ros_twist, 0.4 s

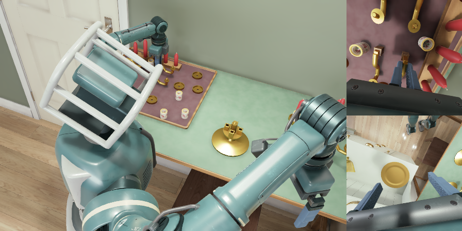R 372 -305 473, 0 0 -100, 0 100 0, 110. L 294 673 62, 1 0 -100, 56 83 0, 11. Base. Camera 58 -603 1040, 17 68 -71, 98 -20 4

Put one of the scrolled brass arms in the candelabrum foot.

right_twist: {linear: {x: 0.000, y: 0.000, z: 0.000}, angular: {x: 0.00, y: 0.00, z: 0.00}}
right_gripper: {position: 0.110}
left_twist: {linear: {x: 0.032, y: -0.064, z: 0.104}, angular: {x: 0.00, y: 0.00, z: 0.23}}
left_gripper: {position: 0.000}
cmd_vel: {linear: {x: 0.000, y: 0.000}, angular: {z: 0.000}}
